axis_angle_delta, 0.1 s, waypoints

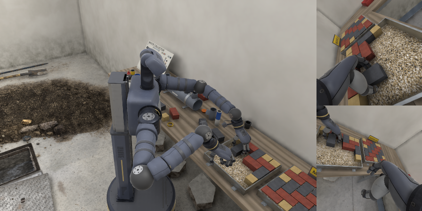R 409 -379 1008, 0 0 -100, 100 -1 0, 54, tips 15 12 124, 24 81 126, 6 81 125, -10 40 66, -22 39 59. L 614 -92 824, -2 4 -100, -55 83 5, 61, tips 15 -8 124, 23 -84 126, 7 -83 126, -10 -41 59, -22 -41 54. Base. Camera 105 -1173 1875, 1 83 -56, 100 1 2

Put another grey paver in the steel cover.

right position: -0.1 -0.1 0.0; rotation: -0.28 -0.83 0.47 0.5; gripper: 5.4; thumb: 0.0 0.0 0.0; index: 0.0 0.1 0.0; middle: 0.0 0.0 0.0; ring: 0.0 0.0 0.0; little: 0.0 0.0 -0.1
left position: 0.3 0.1 1.1; rotation: -0.85 -0.53 0.01 16.7; gripper: 5.8; thumb: 0.0 -0.2 0.0; index: 0.0 0.1 0.0; middle: 0.0 0.0 0.0; ring: 0.0 0.1 0.5; little: 0.1 0.2 0.4
